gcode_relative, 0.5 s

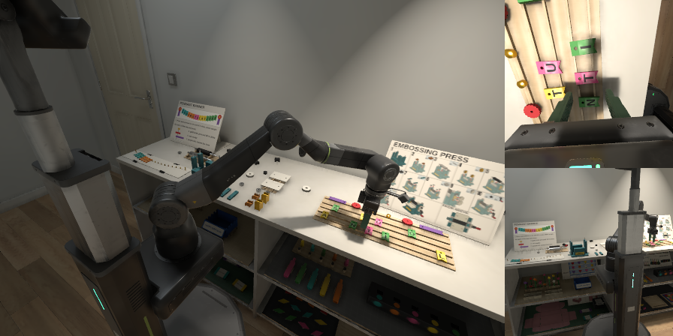R 483 -565 60, 0 1 -100, -100 0 0, 57. Base. Camera -312 -536 654, 75 45 -49, 52 -85 1

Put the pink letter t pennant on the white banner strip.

G91 G1 X0.7 Y-21.0 Z-3.6
